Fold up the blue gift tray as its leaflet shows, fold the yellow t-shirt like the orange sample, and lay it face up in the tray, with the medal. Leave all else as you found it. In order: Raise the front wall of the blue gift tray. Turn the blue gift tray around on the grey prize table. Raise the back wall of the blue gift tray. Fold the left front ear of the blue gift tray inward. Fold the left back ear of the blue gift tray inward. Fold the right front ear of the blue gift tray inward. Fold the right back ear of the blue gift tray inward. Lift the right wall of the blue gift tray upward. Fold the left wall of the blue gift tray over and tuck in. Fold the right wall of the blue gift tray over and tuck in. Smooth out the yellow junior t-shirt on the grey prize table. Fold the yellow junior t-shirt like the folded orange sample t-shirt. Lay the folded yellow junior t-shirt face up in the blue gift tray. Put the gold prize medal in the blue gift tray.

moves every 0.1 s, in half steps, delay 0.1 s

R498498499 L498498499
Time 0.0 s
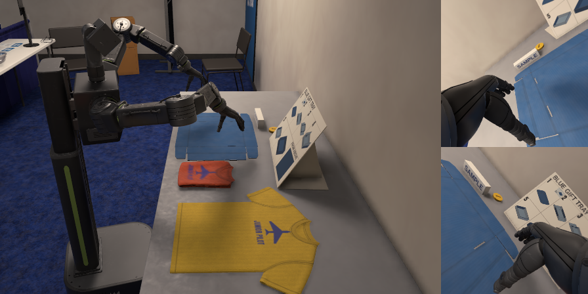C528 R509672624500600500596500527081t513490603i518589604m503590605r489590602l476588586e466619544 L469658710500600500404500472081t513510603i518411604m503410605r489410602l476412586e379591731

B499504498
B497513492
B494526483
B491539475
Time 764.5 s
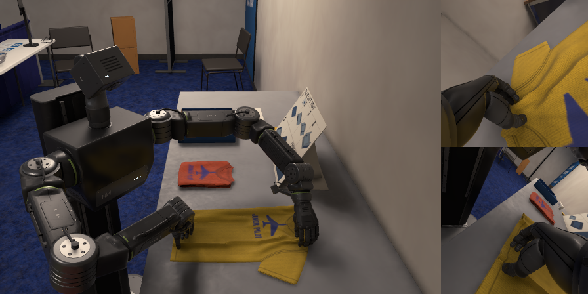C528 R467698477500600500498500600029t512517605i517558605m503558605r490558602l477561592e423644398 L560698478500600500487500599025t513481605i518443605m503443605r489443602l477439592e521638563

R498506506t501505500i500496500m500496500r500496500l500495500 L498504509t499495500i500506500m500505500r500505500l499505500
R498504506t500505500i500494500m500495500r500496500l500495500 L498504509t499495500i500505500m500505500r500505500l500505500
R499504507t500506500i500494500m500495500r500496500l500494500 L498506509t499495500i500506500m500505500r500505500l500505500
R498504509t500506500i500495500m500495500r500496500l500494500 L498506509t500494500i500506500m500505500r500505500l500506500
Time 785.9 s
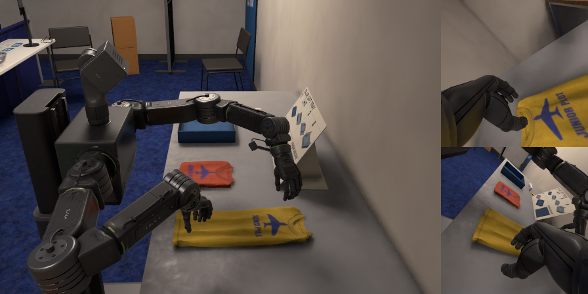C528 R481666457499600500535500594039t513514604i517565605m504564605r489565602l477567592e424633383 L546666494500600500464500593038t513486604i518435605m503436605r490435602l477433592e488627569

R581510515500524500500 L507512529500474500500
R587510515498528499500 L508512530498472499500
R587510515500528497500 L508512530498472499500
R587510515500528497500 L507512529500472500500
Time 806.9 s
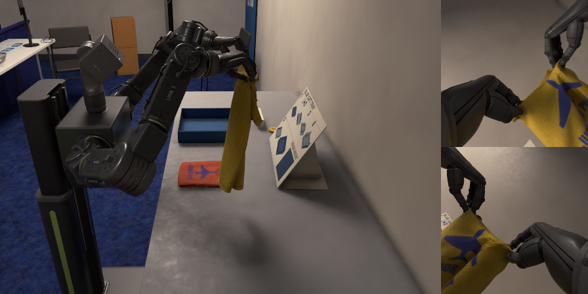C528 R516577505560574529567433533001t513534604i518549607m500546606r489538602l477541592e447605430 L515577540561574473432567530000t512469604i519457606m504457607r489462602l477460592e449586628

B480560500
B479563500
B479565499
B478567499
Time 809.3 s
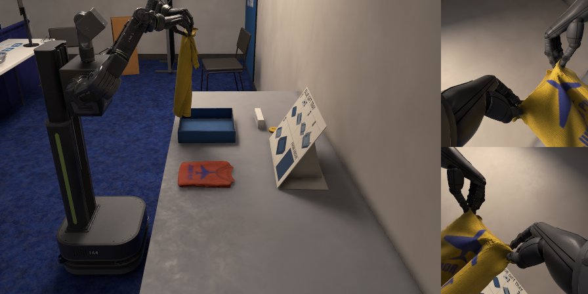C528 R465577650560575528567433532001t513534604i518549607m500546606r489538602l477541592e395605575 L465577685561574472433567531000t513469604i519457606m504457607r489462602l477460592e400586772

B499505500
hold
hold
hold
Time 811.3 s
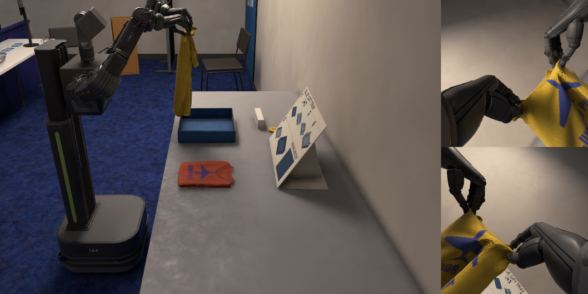C528 R464577652560575528567433532001t513534604i518549607m500546606r489538602l477541592e394605578 L464578687561574472433567531000t512469604i519457606m504457607r489462602l477460592e399586775

hold
hold
hold
hold
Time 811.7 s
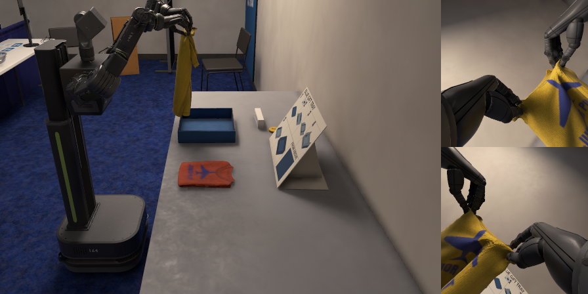C528 R464577652560575528567433532001t513534604i518549607m500546606r489538602l477541592e394605578 L464578687561574472433567531000t512469604i519457606m504457607r489462602l477460592e399586775

hold
hold
hold
hold
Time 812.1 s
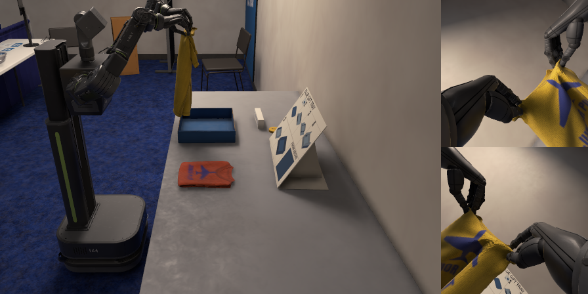C528 R464577652560575528567433532001t513534604i518549607m500546606r489538602l477541592e394605578 L464578687561574472433567531000t512469604i519457606m504457607r489462602l477460592e399586775

hold
R500498503 L500500503
R511500509 L511500509
R526502516 L526502516
R536504522499500502500 L536504522502498501500
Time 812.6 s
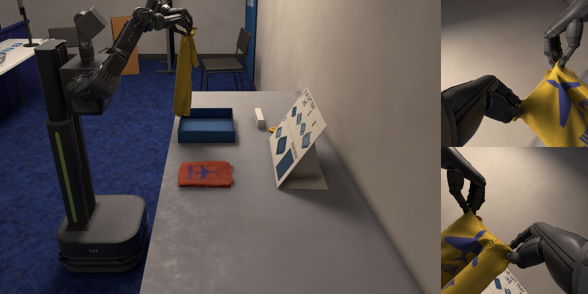C528 R464577652560574528567433532001t513534604i518549607m500546606r489538602l477541592e395605578 L464578687561574472433567531000t512469604i519457606m504457607r489462602l477460592e399586775

R540504523 L541504526
R540504523500498503500 L539504525500500503500
R539504522 L538502524500500503500
R538504524 L538502524
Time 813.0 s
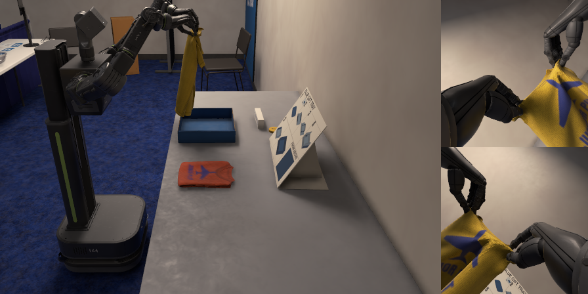C528 R471578656559576528568434533001t513534604i518549607m500546606r489538602l477541592e399605582 L471579691560575473432566531000t512469604i519457606m504457607r489462602l477460592e401588776

R540504523500500500500 L538504524502498501500
R540504523499500502500 L539504525
R540504523 L539504525502498501500e508506496
R539506519499500502500 L540508520
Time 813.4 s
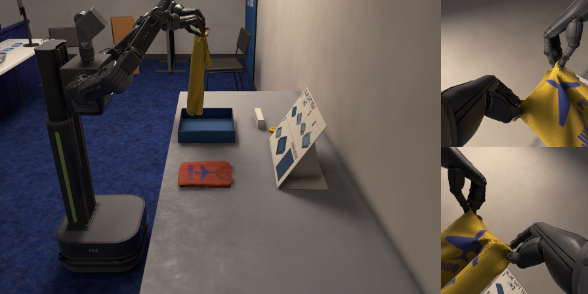C528 R479579660558576529568435534001t513534604i518548607m500546606r489538602l477541592e404604587 L478579695559576474430565531000t512469604i519457606m504457607r489462602l477460592e403590776

R538510516499500502500 L538510516502500504500
R539514509499500504500 L539514509502500504500
R540516508498500506500 L540516508503500505500
R542518506498500506500e518500525 L542520506503498505500
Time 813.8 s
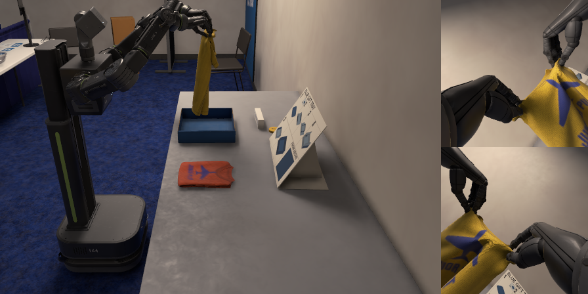C528 R486581663557578528570437534001t513534604i518548607m500546605r489538602l477541592e408604592 L486581698558578474429563532000t512469604i519457606m504457607r489462602l477460592e405592775

R540518505496500505500e517496527 L539518506503498505500
R540518505496500505500 L539520506502500507500
R540518505496500505500 L539518506502500507500
R540518505498502506500 L540518505503500505500
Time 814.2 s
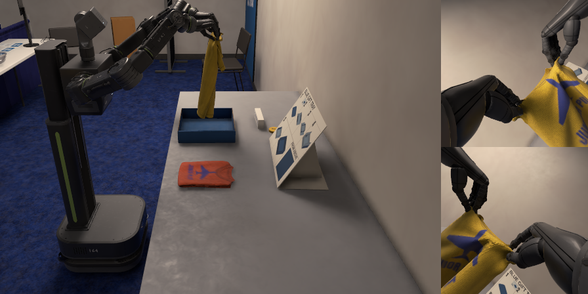C528 R494585664553580527572440536001t513534604i518548607m500546605r489538602l477541592e411604597 L493585699554580476426559532000t512469604i519457606m504457607r489462602l477460592e408594771

R540522505496502507500 L540520505503500505500
R533526504496500507500 L533526504503500505500
R526532503496500507500 L526534503502500507500
R520538501496500507500 L519538503504500508500e512510486
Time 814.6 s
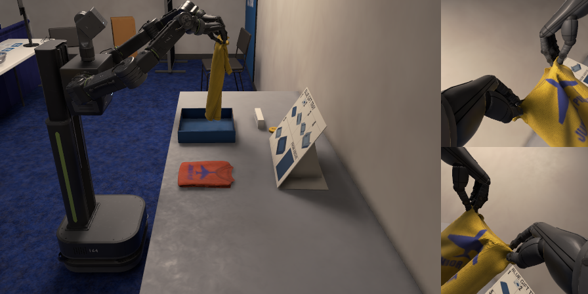C528 R501589665550583525575444537001t513534604i518548607m500546605r489538602l477541592e414604602 L500589700551583477424556534000t512469604i519457606m504457607r489462602l477460592e411596767

R517542501496500507500 L517540501504500508500
R517542501495500509500m504488494 L516540500504498508500
R516538500496500507500 L516540500504498508500
R510526500t505536477m502487494 L510528500503500505500
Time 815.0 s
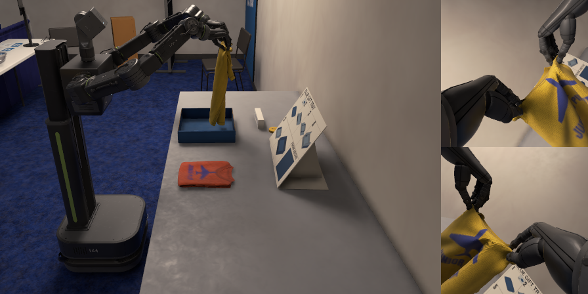C528 R505596665546586523577449538001t513534604i518548607m502546606r489538602l477541592e416607604 L504596700547586479421551535000t512469604i519457606m504457607r489462602l477460592e413598765

R503512500497502503500
hold
hold
hold
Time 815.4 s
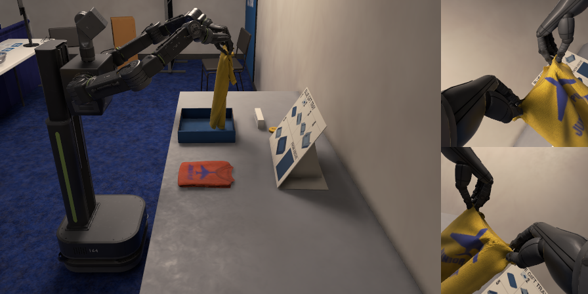C528 R506600665543588521579452538001t514534604i519548606m504546606r489538602l477541592e417608605 L506600700545587480420549535000t512469604i519457606m504457607r489462602l477460592e414599764

hold
hold
hold
hold
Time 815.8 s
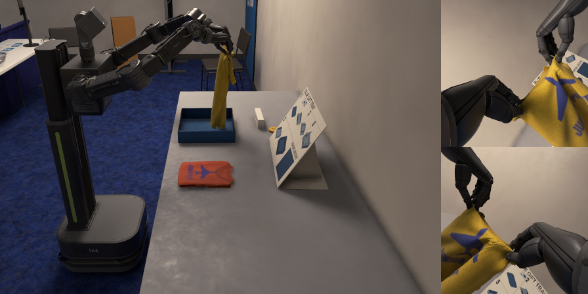C528 R506600665543588521579452538001t514534604i519548606m504546606r489538602l477541592e417608605 L506600700545587480420549535000t512469604i519457606m504457607r489462602l477460592e415599764

hold
hold
hold
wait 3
R510504500 L509504502502500501500
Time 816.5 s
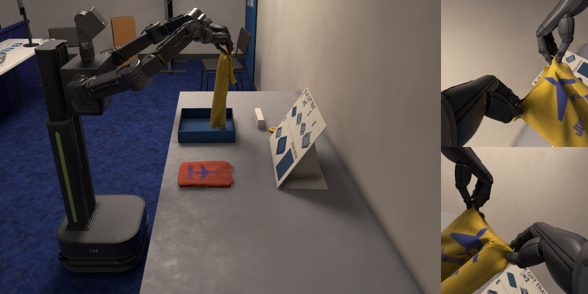C528 R506600665543588521579452538001t514534604i519548606m504546606r489538602l477541592e417608605 L506600700545587480420549535000t512469604i519457606m504457607r489462602l477460592e414599764

R520508501 L520508501
R528514500499498502500 L528514500502500504500
R526516500 L524516499
R510522500497500503500 L508520499
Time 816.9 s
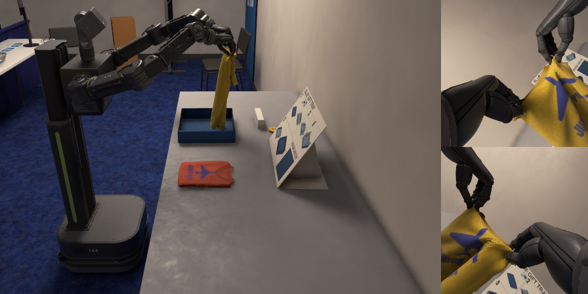C528 R511602665543588521579452539001t514534604i519548606m504546606r489538602l477541592e419609608 L510602700543588481419547536000t512469604i519457606m504457607r489462602l477460592e417601760

R492524501 L490524500502500501500
R477526499499500504500 L479526501503500503500
R473526498e492506475 L473526501502500504500
R473528498499500504500e492508475 L473526501502500504500
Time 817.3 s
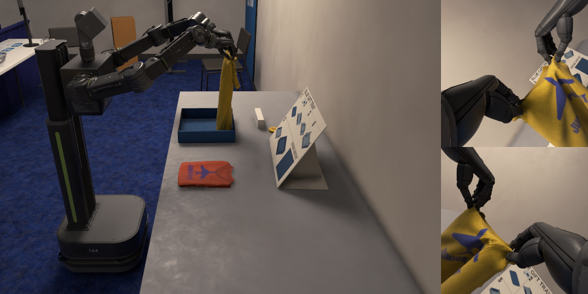C528 R509606665541589520580454540001t514534604i519548606m504546606r489538602l477541592e419610607 L509606700542589482419546536000t512469604i519457606m504457607r489462602l477460592e417602762

R473526498498500506500e492508478 L472526500502500504500
R472526500e494508479 L470526501502500504500
R470524501498500506500 L470524501502500504500
R470524499 L470524501502500507500
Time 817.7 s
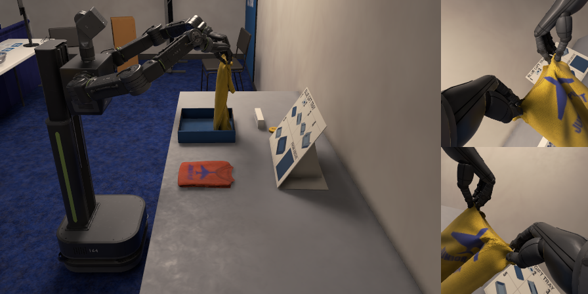C528 R505611665539590520581456540001t514534604i519548606m504546606r489538602l477541592e417611602 L504611700540590483418544536000t512469604i519457606m504457607r489462602l477460592e415602767

R470524499496500505500 L470524499
R470526499496500505500 L470526499503500505500
R470526501498500506500 L472526500502500504500
R470524501498500506500 L470524501503500505500
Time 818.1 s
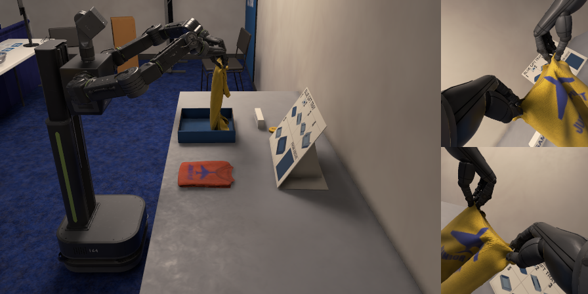C528 R500616665537591518582459540001t514534604i519548606m504546606r489538602l477541592e415613597 L499616700537591484416540537000t512469604i519457606m504457607r489462602l477460592e414603771

R472524500 L470524501e493500512
R472524500498498506500 L469524500502500507500e493498512
R470524499 L472524500e494500511
R472524500498500506500 L472524500501500506500
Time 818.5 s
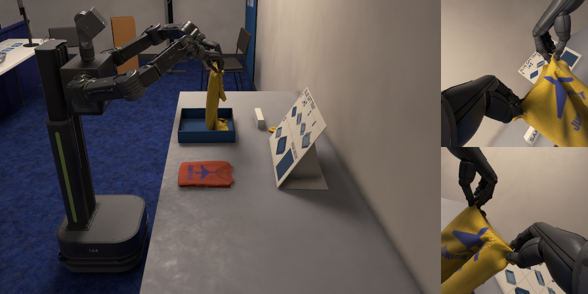C528 R495621665534593517583462541001t514534604i519548606m504546606r489538602l477541592e414615594 L494621700534593485415537537000t512469604i519457606m504457607r489462602l477460592e412603773

R472526500 L472526500502500504500
R472526500498500506500 L470526501503500505500
R472526500498500506500 L470526501503500505500
R470524501498500506500 L470524501503500505500
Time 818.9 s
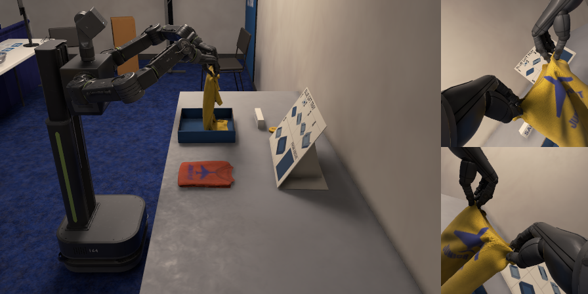C528 R491625665532593516584464542001t514534604i519548606m504546606r489538602l477541592e413616592 L490625700532594486414535537000t512469604i519457606m504457607r489462602l477460592e412603775

R472522500 L472522500
R479516501497500503500 L480516499502502504500
hold
hold
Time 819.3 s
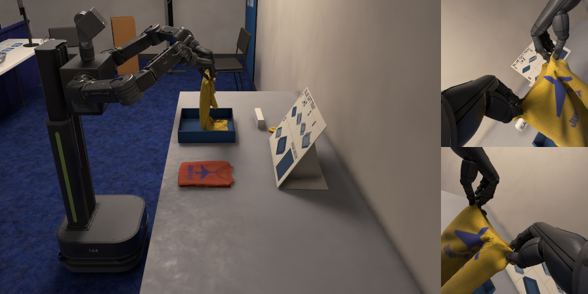C528 R487629665530594515585467542001t514534604i519548606m504546606r489538602l477541592e411617590 L486629699530595487413533538000t512469604i519457606m504457607r489462602l477460592e411604777

hold
hold
hold
hold
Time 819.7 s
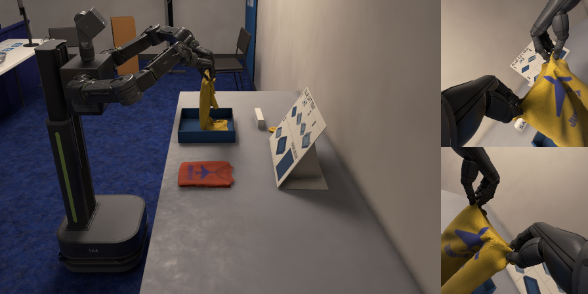C528 R487629665529594514585467542001t514534604i519548606m504546606r489538602l477541592e411617590 L486629700529595487413532538000t512469604i519457606m504457607r489462602l477460592e411604777

R498498499
hold
hold
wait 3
R487506500 L489506501
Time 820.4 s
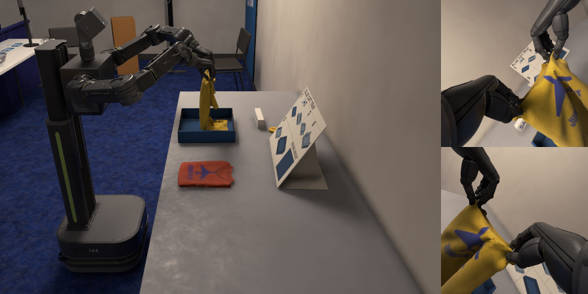C528 R487629665529594515585467542001t514534604i519548606m504546606r489538602l477541592e411617590 L486629699529595487413532538000t512469604i519457606m504457607r489462602l477460592e411604777

R477514499499500502500 L479516501500498503500
R470520499499500504500 L470522501502500504500
R470522499498500506500 L469524500502500504500
R472524500498500506500e494500492 L469524500502500504500
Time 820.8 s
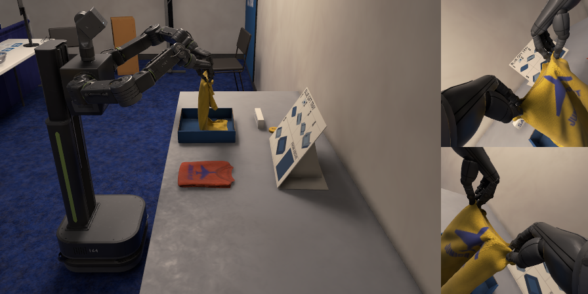C528 R484631664529595514585468542001t514534604i519548606m504546606r489538602l477541592e410618588 L483631700529595487413531538000t512469604i519457606m504457607r489462602l477460592e410605778

R472524500 L472524500502500504500
R469524500498500506500 L470524501502500504500
R469524500 L469524500503500505500
R469524500496500505500 L469524500
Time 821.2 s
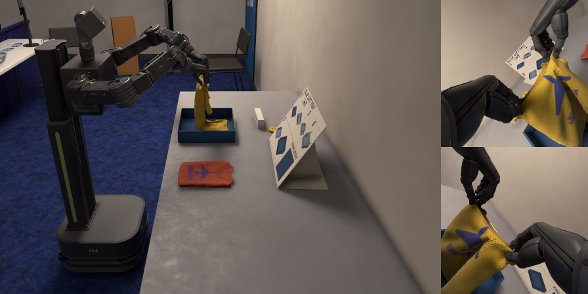C528 R479635664526596513586471542001t514534604i519548606m504546606r489538602l477541592e409618586 L478635699527596488412529538000t512469604i519457606m504457607r489462602l477460592e410606780

R472524500496500505500 L470524499503500505500e496498505
R472524500 L472524500502500504500
R472524500498500506500 L472524500502500504500
R469524500 L470524501501500506500
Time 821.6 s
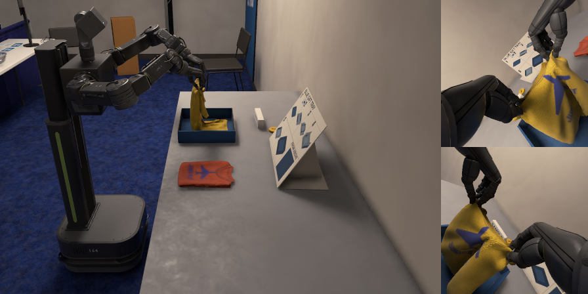C528 R474640664523597511587474543001t514534604i519548606m504546606r489538602l477541592e407620584 L473640699524597490411526539000t512469604i519457606m504457607r489462602l477460592e409606782

R469524500498500506500 L469524500502500507500
R469524500 L469524500
R470524499498500506500 L470524499502500504500
R470524499 L472524500502500504500
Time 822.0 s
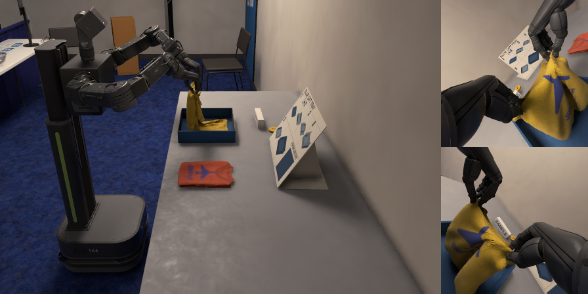C528 R469645664521597510587477543001t514534604i519548606m504546606r489538602l477541592e406621582 L468645699521597491411523539000t512469604i519457606m504457607r489462602l477460592e408607783

R472524500498500506500 L470524501503500505500
R470524501 L470524501
R472522500496500505500 L469524500502500504500
R469522500496500505500 L470524501502500504500
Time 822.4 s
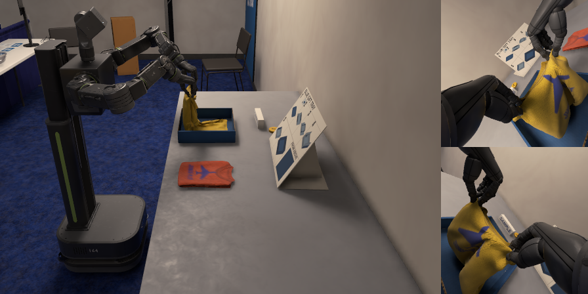C528 R464649664518598509588480543001t514534604i519548606m504546606r489538602l477541592e405623581 L463649699519598492410520539000t512469604i519457606m504457607r489462602l477460592e408608784

R472522500 L472522500502500504500
R479516501499500504500 L480516499502500504500
hold
hold
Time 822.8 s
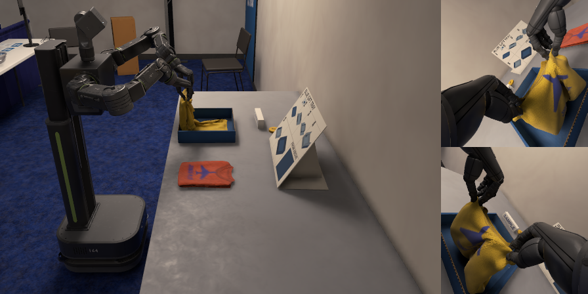C528 R460653664516598508588482543001t514534604i519548606m504546606r489538602l477541592e404624580 L459653699516598493410518539000t512469604i519457606m504457607r489462602l477460592e408609784

hold
hold
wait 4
R510504500499500502500 L509504502502500501500e502496494
R520512501497500503500 L519512503502502504500
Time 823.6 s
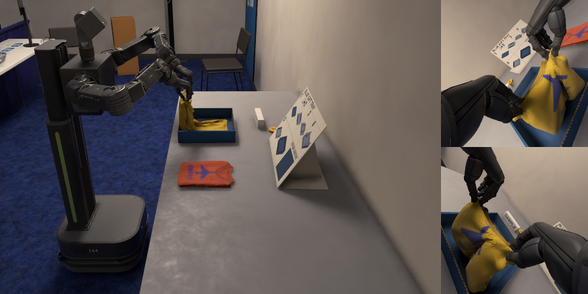C528 R460653664515598508588483543001t514534604i519548606m504546606r489538602l477541592e404624580 L459653699516598493410517539000t512469604i519457606m504457607r489462602l477460592e409609784

R527518502e513498513 L529516503
R530518501498500506500e514498514 L530520501503502505500
R530518501 L529518503503500505500
R530516501496500505500 L529518503503500505500
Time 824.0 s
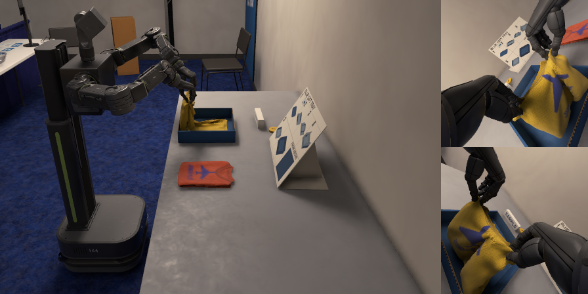C528 R464656664513599507589485544001t514534604i519548606m504546606r489538602l477541592e406624582 L463656699513599494409515540000t512469604i519457606m504457607r489462602l477460592e410609782

R528518500496500505500 L530518501502500504500
R528518500496500505500 L530518501502500504500
R527520502 L527520502502500504500
R526522500497500503500 L524524502
